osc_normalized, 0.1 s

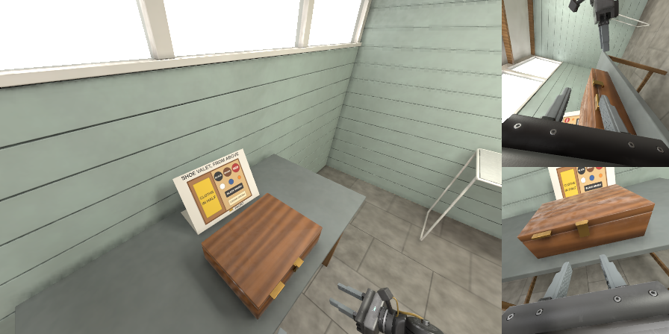R 399 -284 117, 63 65 -42, 72 -70 0, 50. L 280 -78 161, 82 -57 0, -1 -2 -100, 51. Base. Head 0 35. Camera 138 0 814, 81 0 -58, 0 -100 0

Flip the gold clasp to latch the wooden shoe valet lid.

done
